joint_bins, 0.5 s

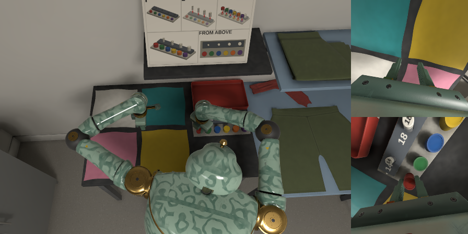R joints 121 -4 -112 80 132 -83 129, 511 73 44, 1 0 -100, -45 -89 -1, 28. L joints 111 78 -89 124 131 -115 12, 439 356 97, 0 0 -100, -95 -31 0, 43. Torso joints 172. Base. Camera -35 61 1197, 45 12 -89, 26 -96 0

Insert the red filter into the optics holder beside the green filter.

124 127 126 127 124 131 127 63 128 128 128 128 128 128 128 99 128 128 128 128
